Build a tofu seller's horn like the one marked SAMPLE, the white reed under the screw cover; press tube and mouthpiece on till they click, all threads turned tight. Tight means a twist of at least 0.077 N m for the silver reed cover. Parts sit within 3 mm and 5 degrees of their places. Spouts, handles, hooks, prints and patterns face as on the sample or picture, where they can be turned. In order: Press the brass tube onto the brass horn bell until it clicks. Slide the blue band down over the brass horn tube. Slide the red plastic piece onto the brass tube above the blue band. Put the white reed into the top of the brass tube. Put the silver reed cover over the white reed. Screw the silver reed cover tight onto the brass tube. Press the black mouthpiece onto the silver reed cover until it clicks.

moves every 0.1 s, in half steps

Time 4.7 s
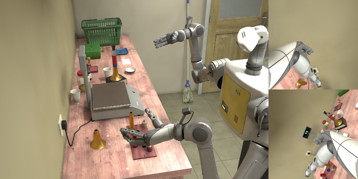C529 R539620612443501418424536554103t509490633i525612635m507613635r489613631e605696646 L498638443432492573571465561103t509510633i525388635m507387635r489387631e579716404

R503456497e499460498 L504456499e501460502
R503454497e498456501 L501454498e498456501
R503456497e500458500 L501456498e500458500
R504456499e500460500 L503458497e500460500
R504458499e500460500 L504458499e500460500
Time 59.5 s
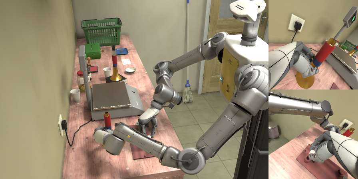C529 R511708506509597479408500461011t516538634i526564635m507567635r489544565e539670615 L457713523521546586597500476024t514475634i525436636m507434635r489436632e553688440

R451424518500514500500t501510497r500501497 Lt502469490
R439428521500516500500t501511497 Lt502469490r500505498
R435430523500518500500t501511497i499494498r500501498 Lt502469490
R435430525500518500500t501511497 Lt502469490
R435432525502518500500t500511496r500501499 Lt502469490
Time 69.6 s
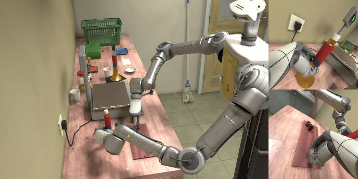C529 R497725551500600500483500401026t515527634i526567636m507571636r489543572e546649646 L457713523521546586597500476023t514475634i526436635m506434635r489436631e553688440

Rt501512498i499498499m499494498r500500497 Lt499469490
Rt501512497 Lt499469490
R502494498t501512497i499495498m500494498r500500497 Lt499469490
R502470498t501512497i499493498r500500497 Lt499469490
R500442498t501511497r500500497 Lt499469490
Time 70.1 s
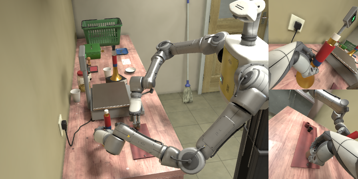C529 R497721551500600500483500401022t515530634i526569635m507569635r489544567e546648646 L457713523521546586597500476023t514475634i526436635m506434635r489436631e553688440

R492420492500496500500t501512498r500500497 Lt499469490
R483410485500492500500t501512498r500501497 Lt499469490
R469408477500482498500t501514496i499493498m499493497r500501497 Lt499469490
R459410470500470498500t501516496i499492498m499492497r500501497 Lt499469490
R454412462502466498500t501517495m499491497r500501497 Lt499469490
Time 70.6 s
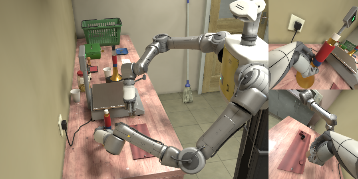C529 R489697545500600500500500400022t515530634i526568635m507569635r489545562e539635642 L457713523521546586597500476023t514475634i526436635m506434635r489436631e553688440

R452416460502468500500t501517495 Lt498469490
R452416460500468500500t501517495r500501499e453462426 Lt498469490
R451416464500468498500t501517495i498491497r500501499e453460416 Lt498469490
R450418462502468498500t501516495 Lt498469490
R448426460502468500500t501516495 Lt498469490
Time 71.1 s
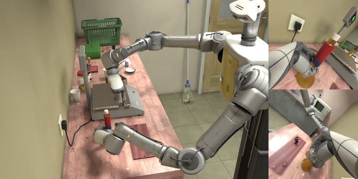C529 R474675535501600501531500405022t515530634i525568635m506568635r489546560e526624621 L457713523521546586597500476023t514475634i526436635m506434635r489436631e553688440

R444440458502470500500t501517495 Lt498469490
R440452453502472500500t500517496 Lt498469490
R444474456502476502500t500517496 Lt498469490
R452496462502480502500t500517496 Lt498469490
R469514477502488502500t500517495m500492497 Lt498469490
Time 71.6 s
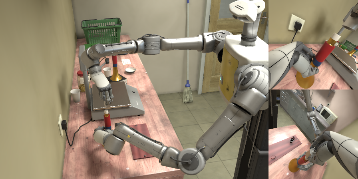C529 R459667523502600501552500415022t515530634i525568635m506568635r489546560e520617585 L457713523521546586597500476023t514475634i526436635m506434635r489436631e553688440

R488524490t500517495i499492498 Lt498469490
R498518502t500517495 Lt498469490
R504506506t500515496i499493498m500493497 Lt498469490m500509497
Rt499512497i499494498m500494498 Lt498469490
Rt499512497 Lt498469490
